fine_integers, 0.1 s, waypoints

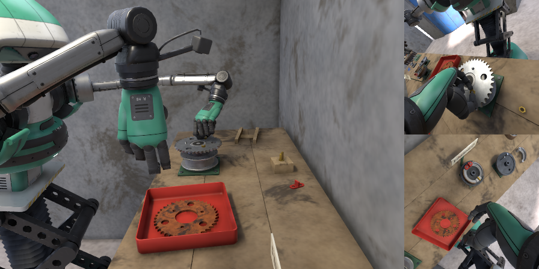R 449 -311 1059, 0 65 -76, -1 -76 -65, 39, tips 16 19 124, 24 74 125, 6 73 125, -10 40 66, -22 39 60. L 569 140 912, 0 0 -100, 75 66 1, 3, tips 17 -34 106, 18 -57 109, 6 -45 63, -10 -43 56, -22 -42 51. Base. Camera 496 -802 1249, 6 95 -32, 99 -9 -7
44923,-31092,105904,-24387,129,37,3906,1560,1947,12403,2397,7361,12523,623,7345,12513,-1009,4038,6580,-2152,3904,5963,56945,14001,91172,12885,28627,85,266,1734,-3362,10640,1846,-5719,10858,640,-4537,6272,-1039,-4325,5555,-2202,-4183,5089,0,0,0

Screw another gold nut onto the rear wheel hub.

44918,-31058,105893,-24419,-58,100,3897,1549,1918,12407,2399,7348,12523,625,7337,12515,-1012,4022,6516,-2065,3916,5938,56976,14019,91032,6892,30640,109,523,1726,-3149,10628,1833,-5836,10865,642,-4545,6274,-1062,-4359,5532,-2132,-4096,5148,-38,-19,3
